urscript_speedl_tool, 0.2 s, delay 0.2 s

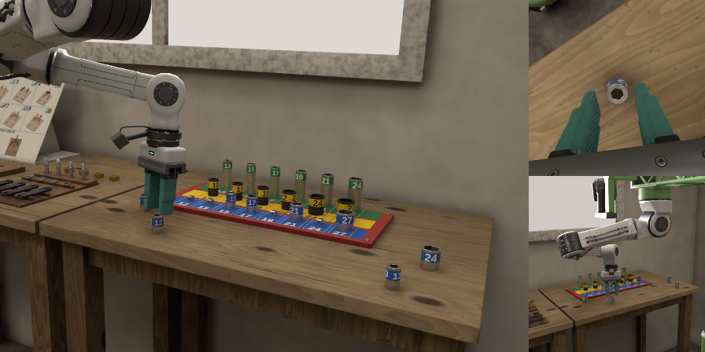R -198 311 992, -6 100 -6, -71 0 71, 39. Base. Camera 356, 1 24 97, 100 -4 0

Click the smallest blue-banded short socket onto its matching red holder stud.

speedl(in_tool([0.000, 0.001, 0.040, -0.01, -0.08, -0.01]), a=5)
rq_move(149)
set_base([0.000, 0.000, 0.00])
